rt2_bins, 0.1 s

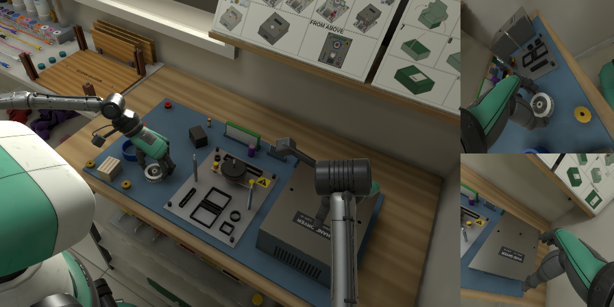R 581 -208 259, 0 -1 -100, 98 19 0, 96, tips 15 -12 123, 21 106 124, 4 106 125, -13 107 122, -28 104 102. L 418 245 31, -1 -1 -100, -50 87 -1, 52, tips 15 -10 125, 24 -77 126, 6 -77 126, -10 -40 66, -22 -39 60. Base. Camera 179 -357 811, 44 50 -75, 78 -62 4

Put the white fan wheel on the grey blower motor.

0 128 128 128 128 128 128 0 128 128 128 128 128 128 128 128 128 128 128 128 128 128 128 128 128 128 128 128 128 163 128 124 127 128 130 128 128 130 128 128 128 127 128 128 127 128 128 128
